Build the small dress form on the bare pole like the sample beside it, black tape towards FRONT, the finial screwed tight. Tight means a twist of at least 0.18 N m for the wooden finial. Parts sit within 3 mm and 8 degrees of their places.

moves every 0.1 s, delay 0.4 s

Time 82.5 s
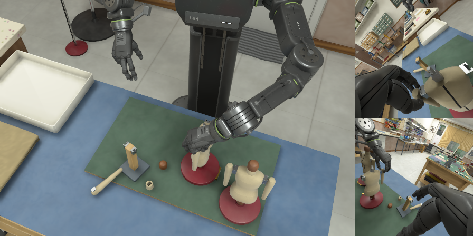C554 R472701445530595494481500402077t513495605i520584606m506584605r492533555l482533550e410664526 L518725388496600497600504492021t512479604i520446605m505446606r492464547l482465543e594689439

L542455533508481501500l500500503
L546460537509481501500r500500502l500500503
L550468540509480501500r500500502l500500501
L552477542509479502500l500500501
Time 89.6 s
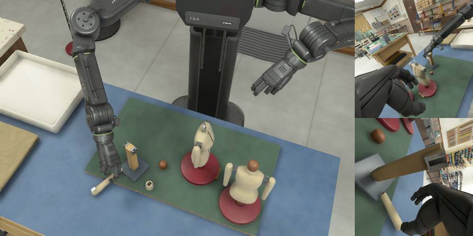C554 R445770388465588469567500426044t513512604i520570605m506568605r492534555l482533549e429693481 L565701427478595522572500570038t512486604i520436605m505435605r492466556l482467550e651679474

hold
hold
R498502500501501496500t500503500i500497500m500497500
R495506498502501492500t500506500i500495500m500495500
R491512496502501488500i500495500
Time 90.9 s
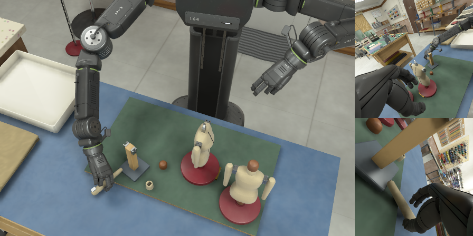C554 R441781385483595473565490425030t513518604i520560605m506561605r492534556l482533550e436711481 L565701427478595522572500570038t512486604i520436605m505435605r492466556l482467550e651679474

Rt500504500i500495500m500496500
Rt500504500i500495500m500496500
Rt500499500i499500500m500496500
Ri500501500m500496501
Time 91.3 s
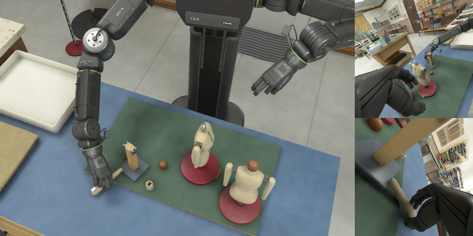C554 R440781385483595473565490425021t513521604i520554605m506556605r492534556l482533550e436712481 L565701427478595522572500570038t512486604i520436605m505435605r492466556l482467550e651679474

Rt500504499i500497499m500499500
Rt501512497i499493498m499497498r500500498l501500499
R500498501t501519495i499490497m499494496l501500498
R498488499t502519494i498490497m499493496r500500497
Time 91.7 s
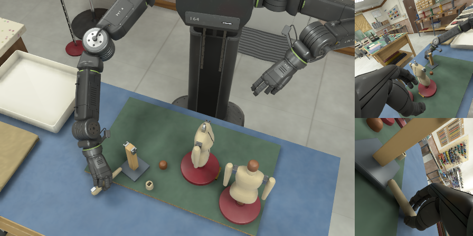C554 R440781385483595473565490425018t513522605i520552606m506552605r492534556l482533550e436712481 L565701427478595522572500570038t512486604i520436605m505435605r492466556l482467550e651679474

R496478499500498500500l500500498
R495471504499490501500r500500498l500500498
R497471513499480503500r500500498
R500479529499471504500r500500498l501500498e480492517
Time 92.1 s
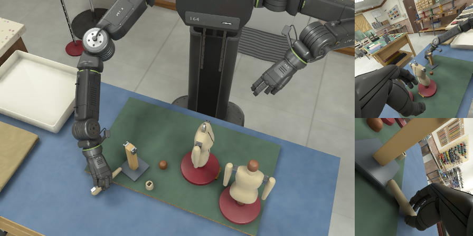C554 R440781385483595473565490425014t512524604i520551605m505551605r492534554l482533549e436711481 L565701427478595522572500570038t512486604i520436605m505435605r492466556l482467550e651679474

R505487544498467504500e473493526
R509493556498465504500i499489496r500500498l500500498e470496535
R514497564498465503500e471498539
R520499566498465503500e475498539
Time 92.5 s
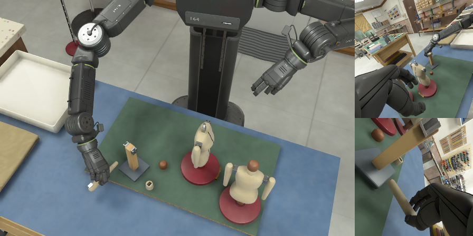C554 R439772387485594470576491435014t512525604i520551606m505551604r492534552l482533547e432708482 L565701427478595522572500570038t512486604i520436605m505435605r492466556l482467550e651679474

R525500565497465503500r500501498l500501498e479498535
R532501561497465503500e485498528
R538502557497465502500e490500521
R545501551497465501500e495500512
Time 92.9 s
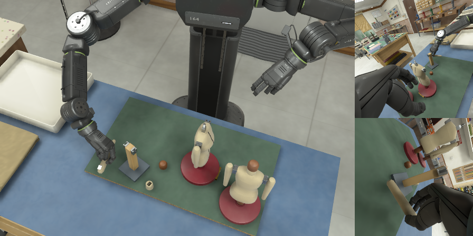C554 R443770405494593463595494471014t512525604i521551606m505551604r492533549l482533545e422706494 L565701427478595522572500570038t512486604i520436605m505435605r492466556l482467550e651679474

R551502545497464501500r499501499l500501500e499502504
R556501538496464501500e504504493
R560502532496465500500e509507484
R561503527496465500500
